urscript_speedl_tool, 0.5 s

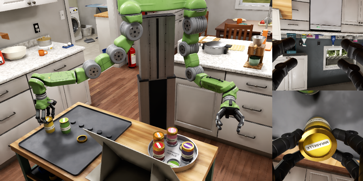R -572 788 1191, -1 100 0, -26 0 -97, 40, tips 19 -28 145, 18 29 146, -18 28 145, -18 -28 145. L 424 720 956, -26 34 -90, 96 0 -28, 68, tips 18 42 146, 18 -42 147, -18 -41 146, -18 42 146. Base. Camera 883, -2 46 89, 100 5 0

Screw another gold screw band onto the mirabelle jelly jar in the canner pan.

speedl(in_tool([-0.001, 0.003, 0.001, 0.00, 0.01, 1.81]), a=5) # right
rq_move(203) # right
set_thumb([0.000, 0.000, 0.000]) # right
set_index([0.000, 0.000, 0.000]) # right
set_middle([0.000, 0.000, 0.000]) # right
set_ring([0.000, 0.000, 0.000]) # right
speedl(in_tool([0.000, 0.000, 0.000, 0.00, 0.00, 0.00]), a=5) # left
rq_move(116) # left
set_thumb([0.000, 0.000, 0.000]) # left
set_index([0.000, 0.000, 0.000]) # left
set_middle([0.000, 0.000, 0.000]) # left
set_ring([0.000, 0.000, 0.000]) # left
set_base([0.000, 0.000, 0.000])
